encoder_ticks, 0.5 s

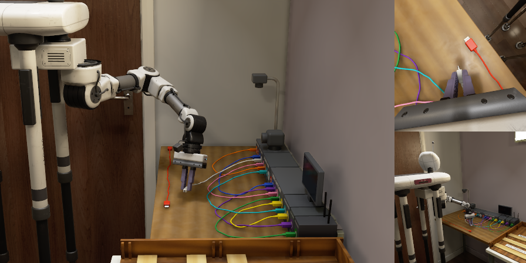R joints -63 90 109 124 -97 -62 58, 594 -54 48, -14 -32 -94, -92 40 0, 12. Torso joints 672. Base. Camera 590 -1668 728, 2 96 -28, 100 -2 1
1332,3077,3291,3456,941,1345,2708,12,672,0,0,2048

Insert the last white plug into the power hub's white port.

1261,3100,3266,3443,943,1380,2546,0,675,0,0,2048
